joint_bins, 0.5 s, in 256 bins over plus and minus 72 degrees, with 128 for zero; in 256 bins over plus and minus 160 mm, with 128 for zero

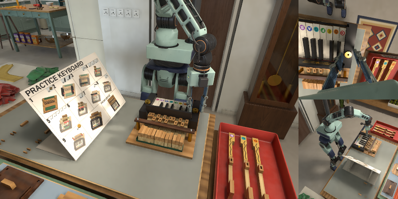R joints 1 48 44 109 -47 43 -135, 424 258 100, 0 2 -100, -42 91 2, 40. Torso joints 437. Base. Camera 1144 308 579, -79 -30 -54, -35 94 0

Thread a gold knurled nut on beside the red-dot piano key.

128 128 128 128 128 128 128 20 128 128 128 128
